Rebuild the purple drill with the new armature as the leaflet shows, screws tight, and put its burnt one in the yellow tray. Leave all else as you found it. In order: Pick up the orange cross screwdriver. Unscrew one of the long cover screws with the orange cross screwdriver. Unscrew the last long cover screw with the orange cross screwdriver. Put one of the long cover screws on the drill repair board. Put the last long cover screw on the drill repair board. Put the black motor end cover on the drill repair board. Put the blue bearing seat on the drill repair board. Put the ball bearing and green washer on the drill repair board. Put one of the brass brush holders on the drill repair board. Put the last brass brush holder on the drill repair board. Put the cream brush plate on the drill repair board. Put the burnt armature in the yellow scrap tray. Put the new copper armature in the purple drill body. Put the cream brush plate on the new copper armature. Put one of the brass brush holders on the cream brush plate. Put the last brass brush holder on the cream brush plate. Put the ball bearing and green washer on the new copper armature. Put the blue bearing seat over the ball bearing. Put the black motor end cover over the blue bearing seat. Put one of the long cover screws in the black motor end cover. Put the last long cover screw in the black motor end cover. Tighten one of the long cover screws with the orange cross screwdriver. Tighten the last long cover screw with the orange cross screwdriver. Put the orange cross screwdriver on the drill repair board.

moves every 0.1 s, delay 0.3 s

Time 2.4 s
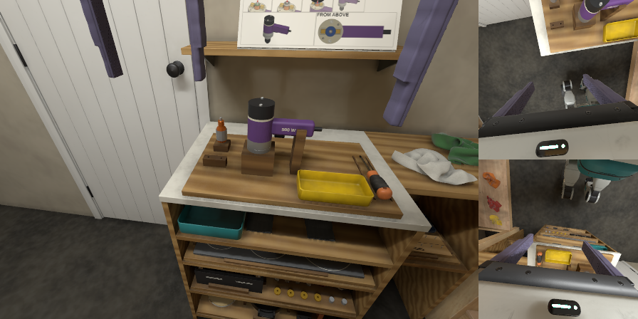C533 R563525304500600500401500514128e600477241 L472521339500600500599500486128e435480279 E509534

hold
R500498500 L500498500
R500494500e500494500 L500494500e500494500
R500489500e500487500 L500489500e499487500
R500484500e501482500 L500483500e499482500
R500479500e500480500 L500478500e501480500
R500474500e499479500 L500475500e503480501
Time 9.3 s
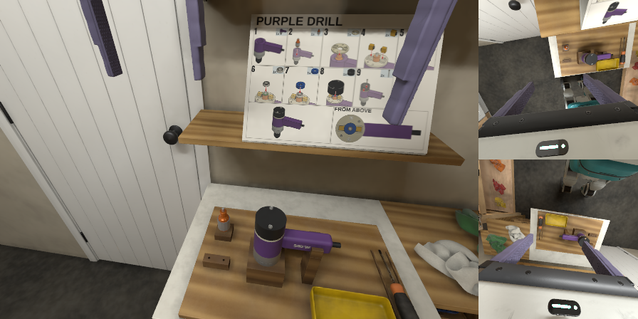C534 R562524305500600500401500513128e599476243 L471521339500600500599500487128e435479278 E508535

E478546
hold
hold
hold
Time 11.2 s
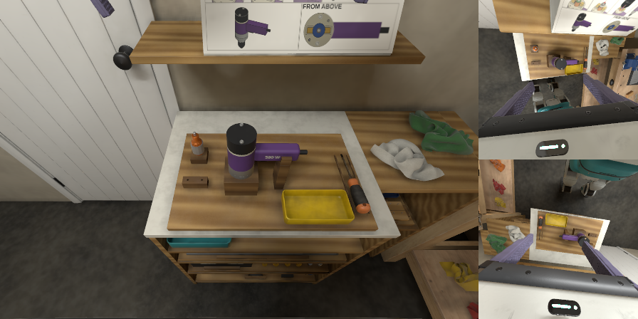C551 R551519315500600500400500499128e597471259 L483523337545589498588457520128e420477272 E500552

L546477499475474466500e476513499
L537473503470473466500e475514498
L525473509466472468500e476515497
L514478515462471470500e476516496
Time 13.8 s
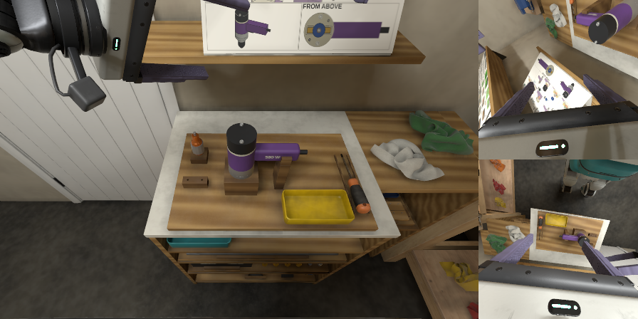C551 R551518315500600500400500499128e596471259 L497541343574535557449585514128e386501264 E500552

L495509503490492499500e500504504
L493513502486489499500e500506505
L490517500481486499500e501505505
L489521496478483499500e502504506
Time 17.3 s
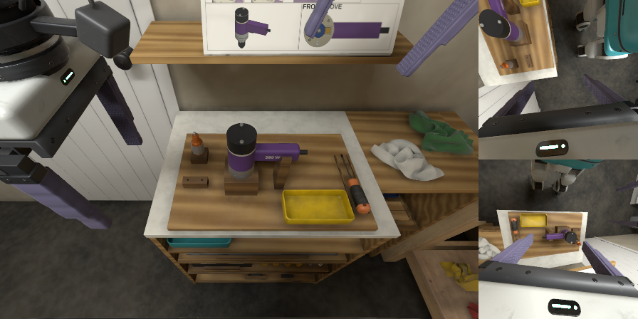C551 R540539324461592495409463518128e613489268 L461568294500600500500500400128e389511275 E500552

R491529516488528527500e533551489
R499527517486531527500e531550481
R509526519484533527500e528547474
R520526519483535525500e525545467
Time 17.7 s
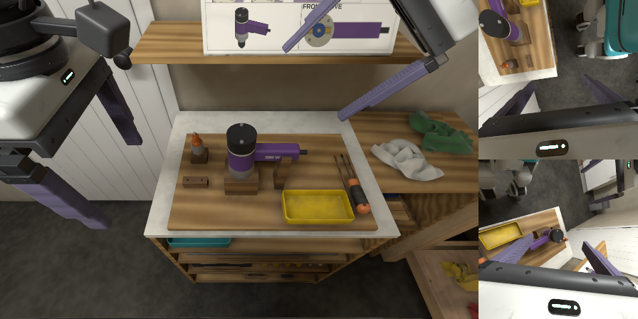C551 R533554330427568501442438553128e628510267 L461568294500600500500500400128e389511275 E500552

R531528518483537523500e521540461
R541531515483538521500e518531455
R550533510483538518500e513523453
R557534504483538516500
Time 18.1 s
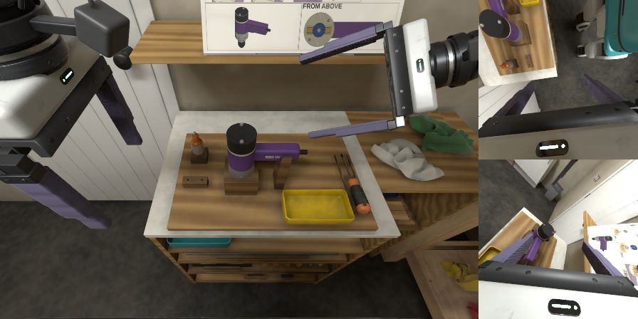C551 R538566338413540530504444583128e639529253 L461568294500600500500500400128e389511275 E500552

R562535497484537514500
R564534489485535511500
R564532483487533508500
R561529478488530505500
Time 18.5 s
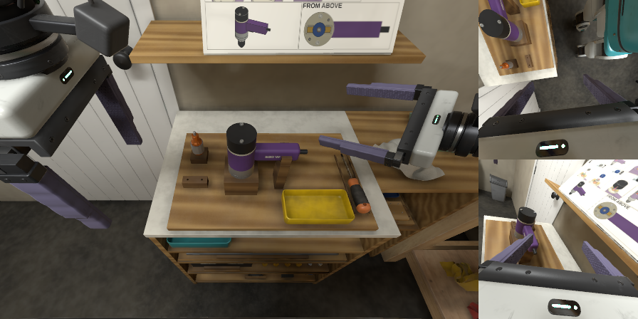C551 R562581342434531568564476573128e643537232 L461567294500600500500500400128e389511275 E500552

R556524475490527504500
R550520474492524502500
R543515475493521501500e495484478
R535511477495517500500e495485485
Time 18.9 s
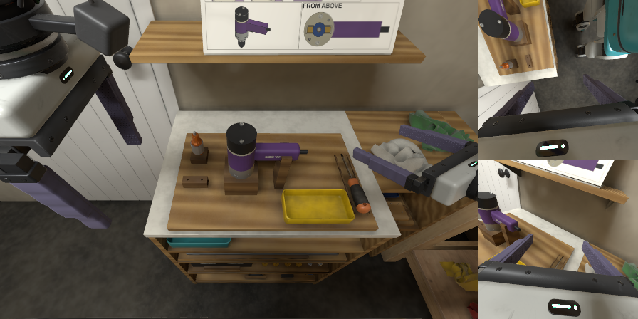C551 R590594334468541586593496536128e642534214 L461567294500600500500500400128e389511275 E500552

R526508482496513500500
R517505488497508500500
R509502493498504500500
hold
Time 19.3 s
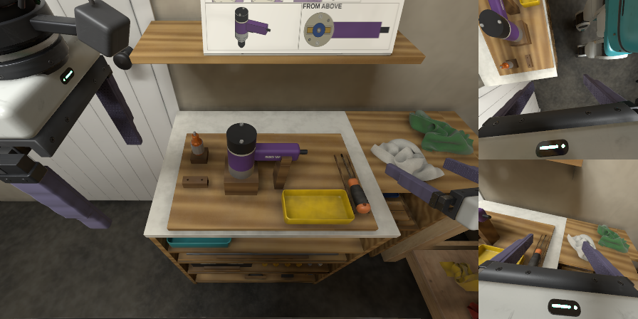C551 R608600323494548587600500507128e640528206 L461568294500600500500500400128e390511275 E500552

hold
hold
hold
R495504501503500500460
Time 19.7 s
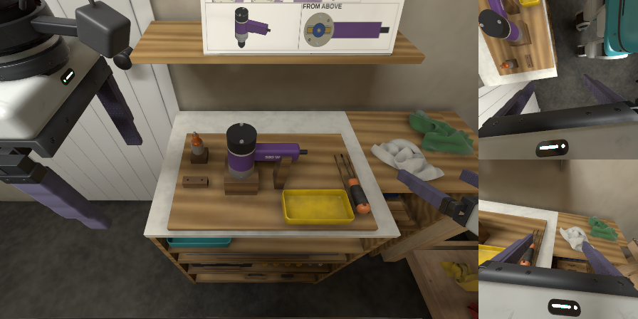C551 R611601320499550586600500501128e639527204 L461568294500600500500500400128e389511275 E500552

R489508502507500500460
R482512504511501499460e506521518 Le500500500
R477515505513501499500e511517541
R473516506515500500500e509514563
R470517505517499500460
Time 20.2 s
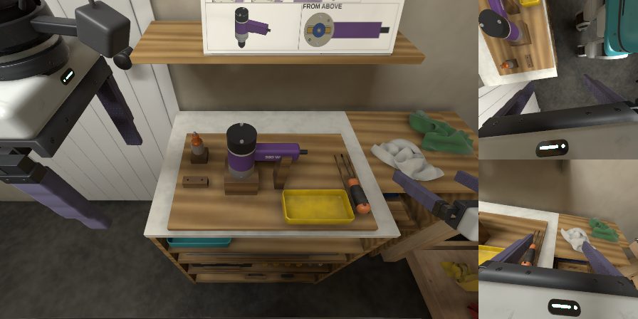C551 R608603321500544590600500501128e641534208 L461568294500600500500500400128e389511275 E500552

R470516505518499500460e494534579
R471516505516500500472e485543565
R476517505513500500500e482543544
R484516507509500500500e483536525
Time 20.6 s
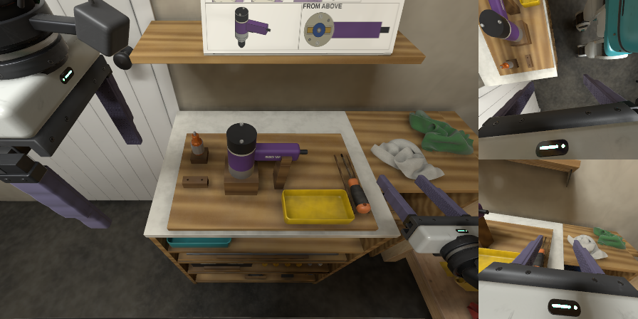C551 R595611323499521598600499501061e642544240 L461568294500600500500500400128e389511275 E500552

R492517509505501500500e488526512
R498516509e492517505
R500514506e496510501
R500511502e497506501
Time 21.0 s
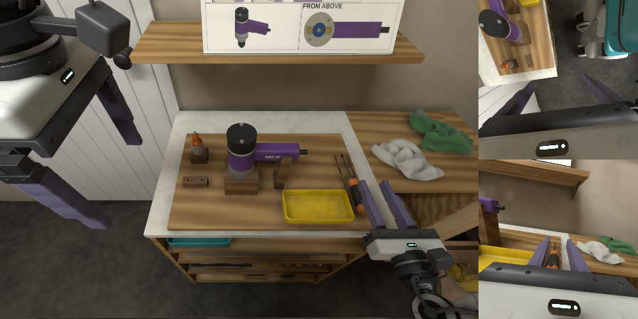C551 R586618326499503600600500501043e635560253 L461568294500600500500500400128e389511275 E500552

Re498502503
hold
R500500500
hold
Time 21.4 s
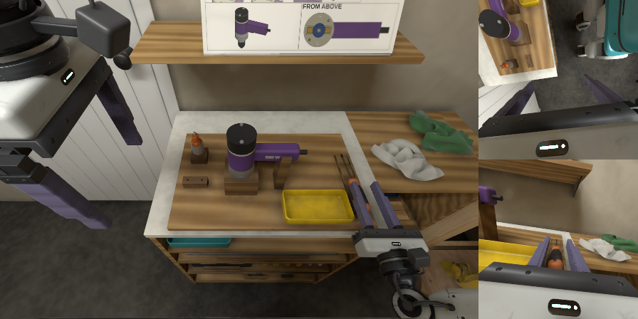C551 R586624328499502600600500501043e633564254 L461568294500600500500500400128e389511275 E500552

hold
R499505499
R499511499
R499512499
R499512499
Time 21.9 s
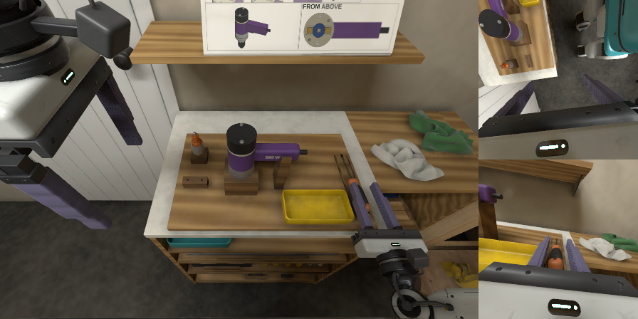C551 R586624328499503600600500501043e633564255 L461568294500600500500500400128e389511275 E500552

R499511500
R500510500
R501506500
R500502500
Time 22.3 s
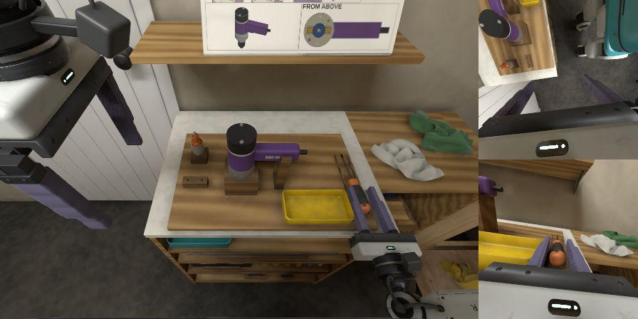C551 R585630327499502600600500501043e630568256 L461568294500600500500500400128e389511275 E500552

hold
R500500500499500500460
R500500500499500500460
R500500500500500500460
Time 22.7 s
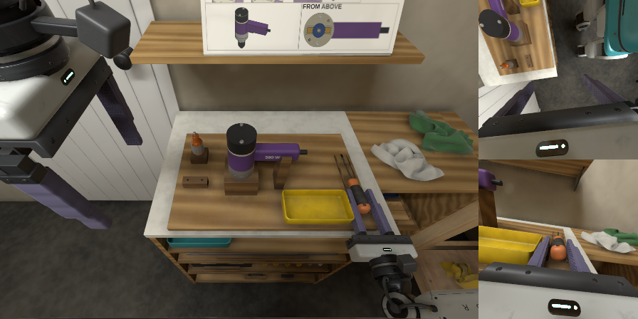C551 R586632327499503600600500501043e630569256 L461568294500600500500500400128e389511275 E500552

R500500500500500500460
hold
hold
hold
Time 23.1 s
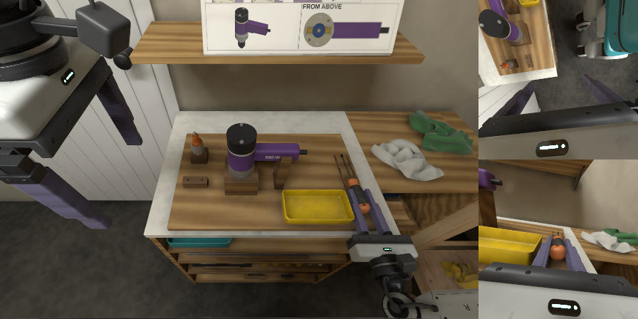C551 R586632327500503600600500501033e630569256 L461568294500600500500500400128e389511275 E500552

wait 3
R500493500
R500484500
R500473499501499500500
R500466497
R498458495501500501500
R495453497499501501500
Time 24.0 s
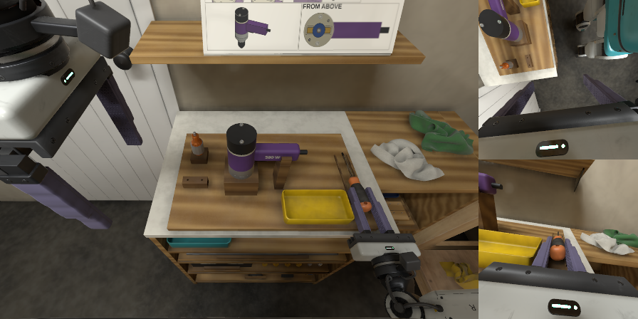C551 R586627327499504600600500501033e633564254 L461568294500600500500500400128e389511275 E500552

R488457511494502500500
R481464525488503500500
R477471530484503501500e498486515
R476475530483503501500e495487526
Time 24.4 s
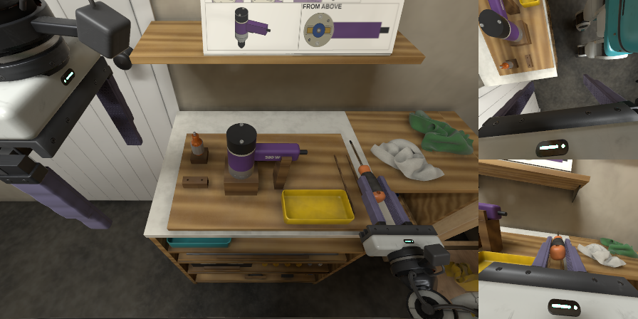C551 R584608326500507600600500500033e639553247 L461568294500600500500500400128e389511275 E500552

R476476524482503502500
R476476516481503502500
R476475510481502502500
R477473504481502502500
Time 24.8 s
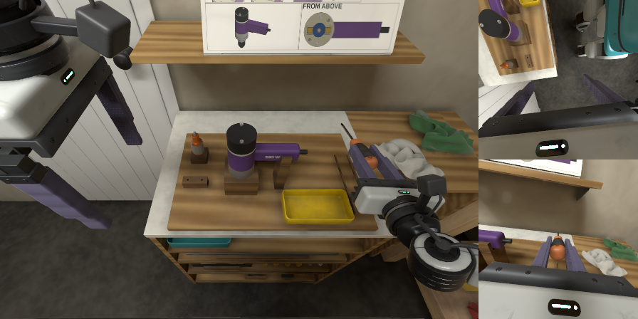C551 R574595339505531595600500494033e637547257 L461568294500600500500500400128e390511275 E500552

R477472498480503502500
R475468491478503502500
R472464486477503503500
R469463483476504504500
